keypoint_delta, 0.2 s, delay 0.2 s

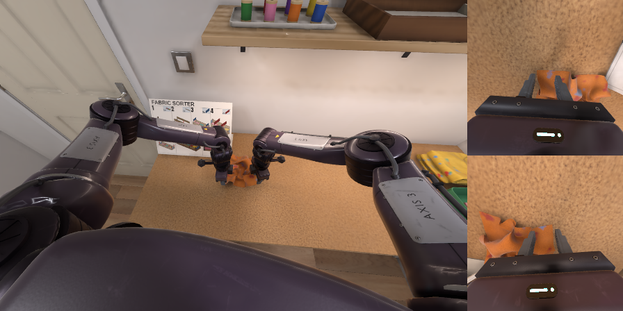R 117 688 362, 0 100 1, 22 1 -97, 40. L -49 689 356, 0 100 1, 8 -1 100, 40. Base. Camera 729, 0 81 59, 100 0 0

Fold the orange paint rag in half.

R498522498501500502501501502 L501522499501499501501499501 B500500500
